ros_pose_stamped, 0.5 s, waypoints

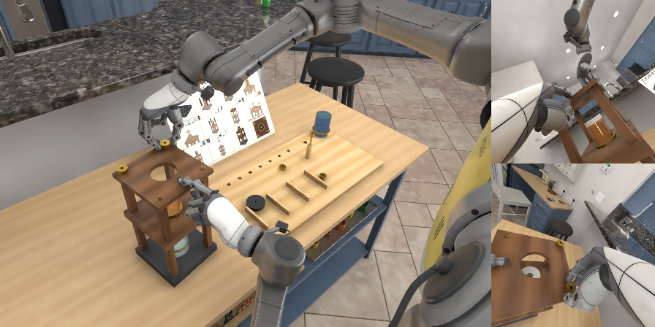R 718 8 322, 0 -1 -100, 69 73 -1, 21, tips 15 32 135, 26 68 136, 7 70 135, -11 43 71. L 569 90 250, 87 6 -49, -49 -4 -87, 0, tips 27 -85 102, 31 -119 131, 5 -44 70, -11 -40 63. Base. Camera 186 463 836, 42 -64 -65, -83 -56 2
right_pose: {position: {x: 0.7177, y: 0.0079, z: 0.3217}, orientation: {x: 0.369, y: 0.929, z: -0.005, w: 0.003}}
right_gripper: {position: 0.0205}
right_thumb: {thumb_x: 0.0155, thumb_y: 0.0321, thumb_z: 0.1345}
right_index: {index_x: 0.0257, index_y: 0.0681, index_z: 0.1358}
right_middle: {middle_x: 0.0068, middle_y: 0.0696, middle_z: 0.1353}
right_ring: {ring_x: -0.0107, ring_y: 0.0434, ring_z: 0.0712}
left_pose: {position: {x: 0.5692, y: 0.0900, z: 0.2503}, orientation: {x: -0.632, y: 0.587, z: -0.348, w: 0.368}}
left_gripper: {position: 0.0000}
left_thumb: {thumb_x: 0.0272, thumb_y: -0.0851, thumb_z: 0.1016}
left_index: {index_x: 0.0311, index_y: -0.1190, index_z: 0.1307}
left_middle: {middle_x: 0.0054, middle_y: -0.0435, middle_z: 0.0700}
left_ring: {ring_x: -0.0108, ring_y: -0.0403, ring_z: 0.0633}
base: {forward: 0.0000, left: 0.0000, turn_left: 0.000}

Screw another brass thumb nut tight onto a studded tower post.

right_pose: {position: {x: 0.7190, y: 0.0082, z: 0.3220}, orientation: {x: 0.582, y: 0.813, z: -0.001, w: 0.000}}
right_gripper: {position: 0.0000}
right_thumb: {thumb_x: 0.0207, thumb_y: 0.0737, thumb_z: 0.1145}
right_index: {index_x: 0.0225, index_y: 0.0461, index_z: 0.1264}
right_middle: {middle_x: 0.0059, middle_y: 0.0504, middle_z: 0.1261}
right_ring: {ring_x: -0.0107, ring_y: 0.0434, ring_z: 0.0663}
left_pose: {position: {x: 0.5698, y: 0.0906, z: 0.2452}, orientation: {x: -0.634, y: 0.592, z: -0.339, w: 0.365}}
left_thumb: {thumb_x: 0.0275, thumb_y: -0.0852, thumb_z: 0.1019}
left_index: {index_x: 0.0297, index_y: -0.0991, index_z: 0.1357}
left_middle: {middle_x: 0.0055, middle_y: -0.0434, middle_z: 0.0688}
left_ring: {ring_x: -0.0108, ring_y: -0.0403, ring_z: 0.0637}
base: {forward: -0.0001, left: 0.0000, turn_left: 0.000}
